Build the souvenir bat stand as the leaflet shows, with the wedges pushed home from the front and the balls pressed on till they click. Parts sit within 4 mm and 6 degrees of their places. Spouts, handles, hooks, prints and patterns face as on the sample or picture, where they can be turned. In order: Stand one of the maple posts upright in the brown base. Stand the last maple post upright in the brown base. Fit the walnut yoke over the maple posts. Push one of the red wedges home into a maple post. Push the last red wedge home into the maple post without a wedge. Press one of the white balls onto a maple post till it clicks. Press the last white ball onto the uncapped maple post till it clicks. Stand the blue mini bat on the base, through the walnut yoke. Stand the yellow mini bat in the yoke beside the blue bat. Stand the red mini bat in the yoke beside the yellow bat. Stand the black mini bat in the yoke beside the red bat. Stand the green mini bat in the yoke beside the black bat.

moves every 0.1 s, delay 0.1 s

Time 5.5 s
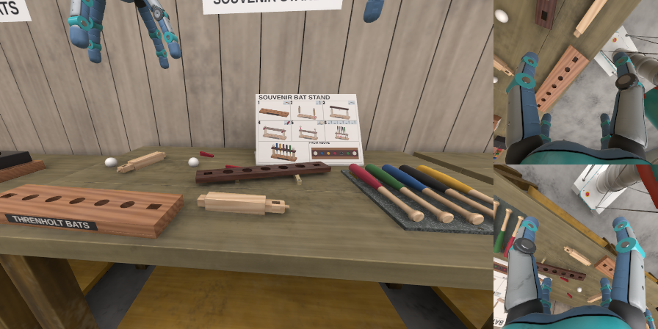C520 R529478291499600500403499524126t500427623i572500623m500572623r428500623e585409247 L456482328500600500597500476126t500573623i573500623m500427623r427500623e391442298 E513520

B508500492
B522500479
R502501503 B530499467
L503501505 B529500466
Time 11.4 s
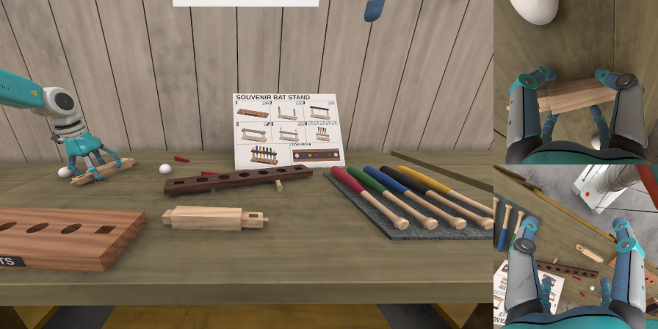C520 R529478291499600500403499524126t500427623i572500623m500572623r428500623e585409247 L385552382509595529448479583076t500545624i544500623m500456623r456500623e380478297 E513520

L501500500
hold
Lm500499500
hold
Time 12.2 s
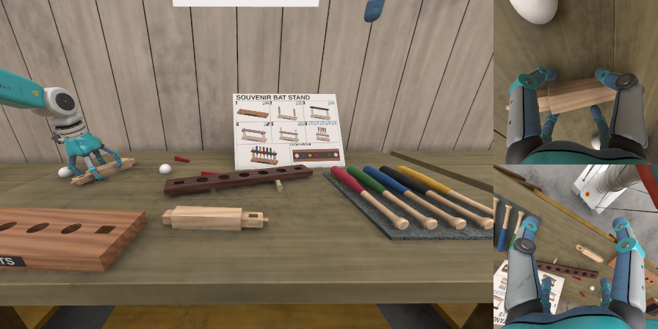C520 R529478291499600500403499524126t500427623i572500623m500572623r428500623e585409247 L385552382508595529448479583075t500544624i544500623m500456623r456500623e380478297 E513520

L499499499t500495500i495500500m500505500r505500500
Lt500494500i495500500m500505500r505500500
Lt500494500i495500500m500505500r505500500
Lt500494500i495500500m500505500r505500500
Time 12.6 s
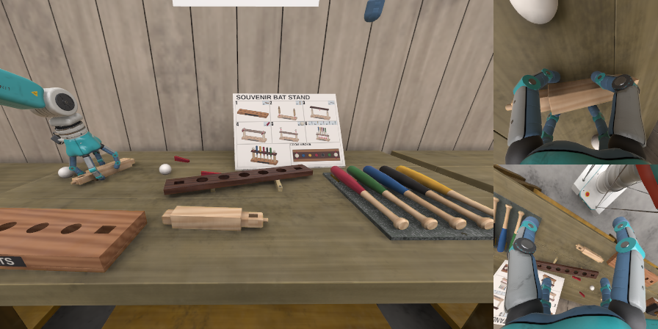C520 R529478291499600500403499524126t500427623i572500623m500572623r428500623e585409247 L385552382509595529448479583062t500537624i538500623m500462623r462500623e380478297 E513520

Lt500494500i495500500m500505500r505500500
Lt500494500i495500500m500505500r505500500
Lt500494500i495500500m500505500r505500500
Lt500494500i495500500m500505500r505500500
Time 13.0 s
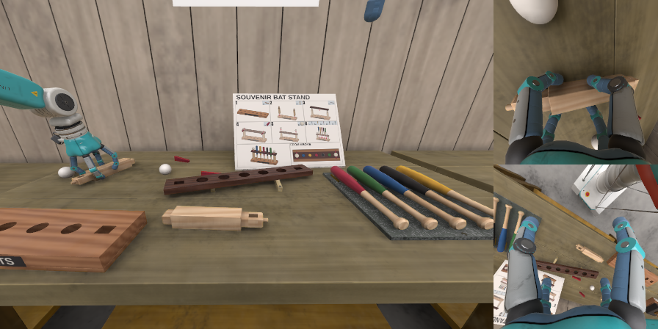C520 R529478291499600500403499524126t500427623i572500623m500572623r428500623e585409247 L385552382509595529448479583049t500530624i532500623m500468623r468500623e380478297 E513520

Lt500499500i495500500m500505500r501500500
Lt500500499i497500500m500501500
Lt500487495i486500495m500515494r516500494
Lt500477489i472500486m500529486r531500485
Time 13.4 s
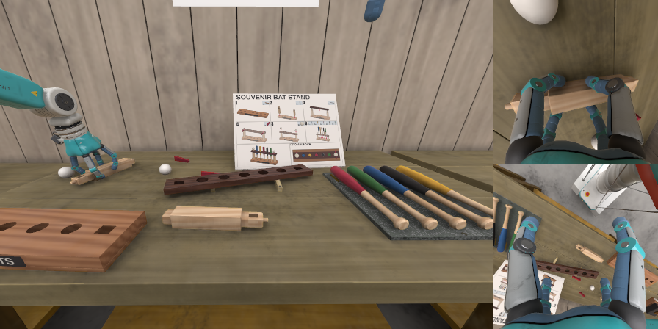C520 R529478291499600500403499524126t500427623i572500623m500572623r428500623e585409247 L385552382509595529448479583046t500529624i529500624m500470624r468500624e380478297 E513520

Lt500470484i463500477m500538477r539500477
Lt500472485i465500479m500536479r537500479
hold
hold
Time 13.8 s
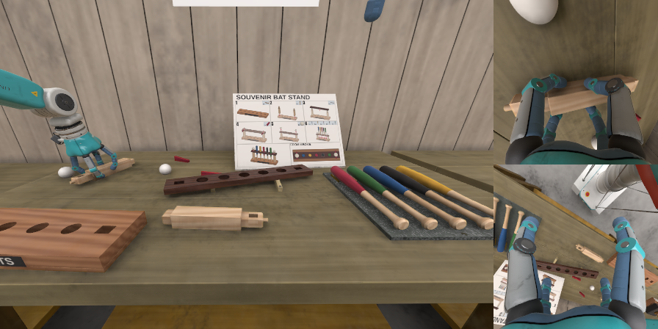C520 R529478291499600500403499524126t500427623i572500623m500572623r428500623e585409247 L385552382509595529448479583040t500525623i526500622m500472622r471500622e380478297 E513520

L500489500
L500479500
L500464499
L500455499
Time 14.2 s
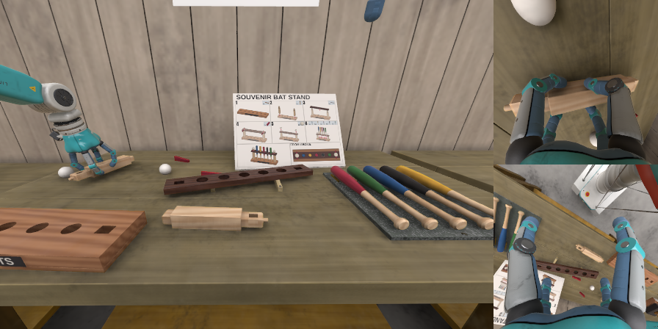C520 R529478291499600500403499524126t500427623i572500623m500572623r428500623e585409246 L386548382509595529448479583040t500525623i526500622m500472622r471500622e379476297 E513520

L500460499
L500474499
L500486500e501491500
hold
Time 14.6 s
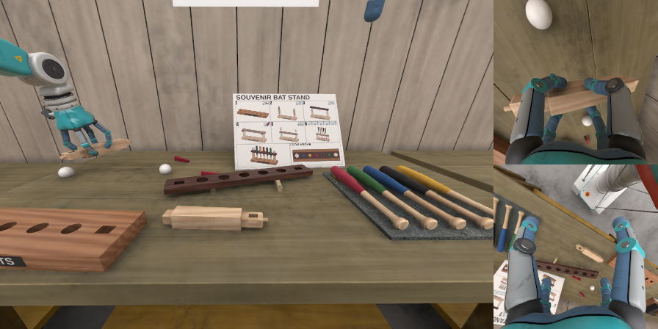C520 R529478291499600500403499524126t500427623i572500623m500572623r428500623e585409247 L385533382508595529448479583040t500525623i526500622m500472622r471500622e377469295 E513520

hold
hold
B499500501
B493500507
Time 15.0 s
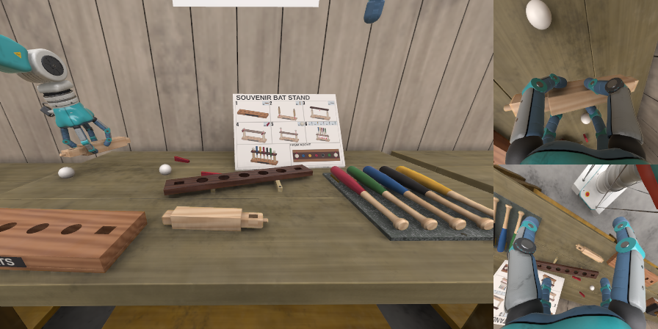C520 R529478291499600500403499524126t500427623i572500623m500572623r428500623e585409247 L386532382508595529448479583040t500525623i526500622m500472622r471500622e378467295 E513520

B480500519
L498496496 B467499532
R497496494 L497495494 B455500542
L498497496 B447500551
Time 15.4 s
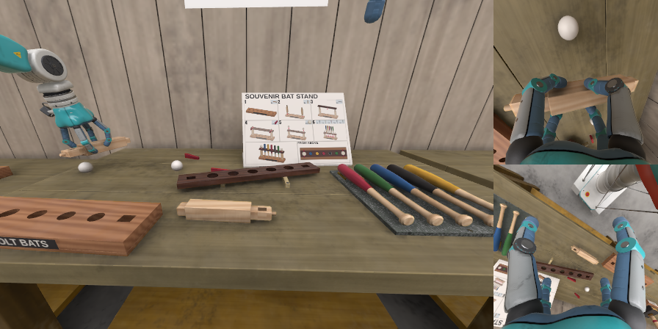C520 R529478291499600500403499524126t500427623i572500623m500572623r428500623e585408246 L385532382508595529448479583040t500525623i526500622m500472622r471500622e377467294 E513520

R500499499 B442501561
B441501565
L501498500 B443502568
R500499500 L499498499 B450503567
